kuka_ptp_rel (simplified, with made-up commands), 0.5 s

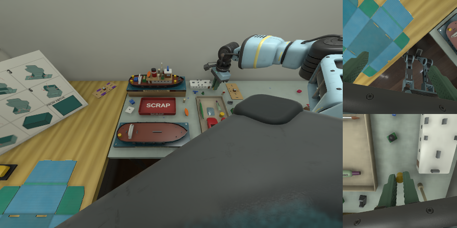R joints 121 72 -115 80 -84 71 -64, 483 -552 46, 0 0 -100, 95 -32 0, 13. L joints 12 137 35 107 137 -89 37, 399 297 401, 0 0 -100, 0 -100 0, 110. Torso joints 419. Base. Head -32 54. Camera 169 -39 516, 49 -31 -81, -54 -84 0

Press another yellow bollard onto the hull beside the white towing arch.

R: PTP_REL {A1 4.10, A2 -4.40, A3 1.66, A4 15.69, A5 -2.58, A6 4.37, A7 20.00}
R: GRIP(9.1)
L: PTP_REL {A1 -0.28, A2 -0.02, A3 -0.11, A4 0.20, A5 -0.11, A6 0.28, A7 0.06}
SET_torso({t1 1.7})
